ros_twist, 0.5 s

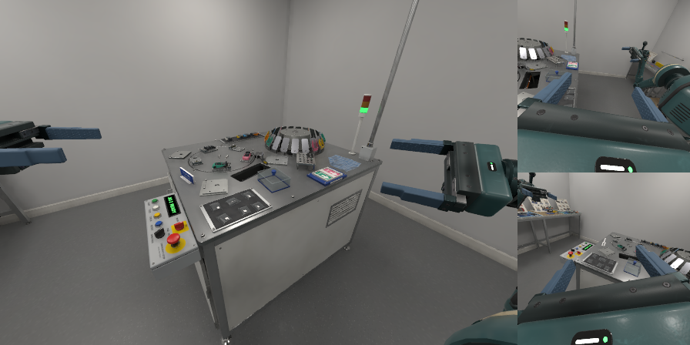R 338 -334 326, 76 65 -7, 62 -68 39, 110. L 460 210 371, 10 -99 -9, -99 -10 1, 110. Base. Head -14 28. Camera 117 -21 463, 86 -21 -47, -24 -97 0

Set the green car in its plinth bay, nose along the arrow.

right_twist: {linear: {x: 0.000, y: 0.000, z: 0.000}, angular: {x: 0.00, y: 0.00, z: 0.00}}
right_gripper: {position: 0.110}
left_twist: {linear: {x: 0.000, y: 0.000, z: 0.000}, angular: {x: 0.00, y: 0.00, z: 0.00}}
left_gripper: {position: 0.110}
cmd_vel: {linear: {x: 0.205, y: -0.138}, angular: {z: -0.277}}
head: {pan: 0.00, tilt: 0.00}
